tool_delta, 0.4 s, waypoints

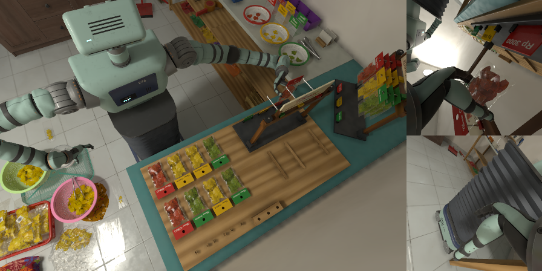R -595 1053 344, 0 100 -1, 49 1 87, 81, tips 13 -10 103, 18 89 104, 3 90 105. L 451 803 601, 45 -16 -88, 89 0 46, 78, tips 13 6 104, 17 -85 105, 3 -84 106. Base. Camera 1749, 4 91 41, 100 -4 0

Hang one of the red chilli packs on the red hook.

R500500500500500500500 L513509506495498501485t499493502i500505502m500502500 B500500500
